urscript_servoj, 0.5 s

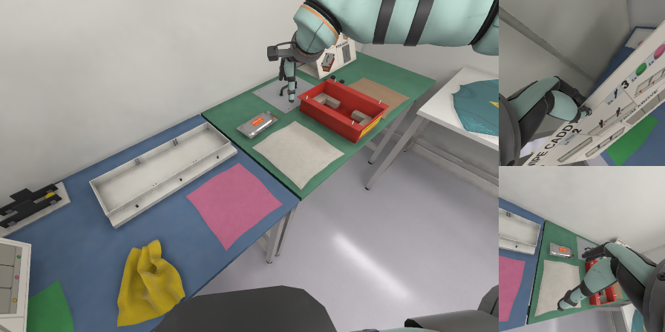R joints 103 58 -92 96 -125 74 -134, 556 -153 422, 0 0 -100, 100 0 0, 81, tips 13 -10 103, 18 89 104, 3 89 105. L joints 15 143 -66 119 116 -50 122, 156 607 335, 10 -24 -97, 37 -89 26, 0, tips 13 -34 104, 17 -43 105, 2 -43 105. Torso joints 408. Base. Camera 73 -7 716, 63 -7 -77, -11 -99 0
servoj([1.7960, 1.0134, -1.6039, 1.6777, -2.1751, 1.2852, -2.3408]) # right
rq_move(0) # right
set_thumb([0.013, -0.010, 0.103]) # right
set_index([0.018, 0.089, 0.104]) # right
set_middle([0.003, 0.089, 0.105]) # right
servoj([0.2585, 2.5011, -1.1536, 2.0844, 2.0322, -0.8722, 2.1365]) # left
rq_move(255) # left
set_thumb([0.013, -0.034, 0.104]) # left
set_index([0.017, -0.043, 0.105]) # left
set_middle([0.002, -0.043, 0.105]) # left
set_torso([0.408])
set_base([0.000, 0.000, 0.0000])

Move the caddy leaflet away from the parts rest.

servoj([1.7936, 1.0122, -1.6042, 1.6758, -2.1757, 1.2830, -2.3405]) # right
servoj([0.1887, 2.4311, -1.2610, 2.0504, 1.9800, -0.7813, 2.2945]) # left
rq_move(253) # left
set_thumb([0.016, -0.060, 0.091]) # left
set_index([0.016, -0.025, 0.095]) # left
set_middle([0.004, -0.035, 0.100]) # left
